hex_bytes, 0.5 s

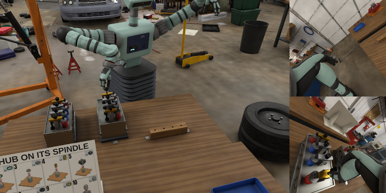R -221 626 1086, 0 100 0, -50 0 -87, 5, tips 14 27 104, 13 51 106, 6 38 53. L 408 298 1451, 0 100 0, -57 0 82, 81, tips 13 10 103, 18 -89 104, 3 -90 105. Base. Camera 834, 0 53 85, 100 1 0

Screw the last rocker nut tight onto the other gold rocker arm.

7FB7FB8B27FF7FE81CFFF800800800800800800800800800800800800800800800000800800800800800800800800800800800800
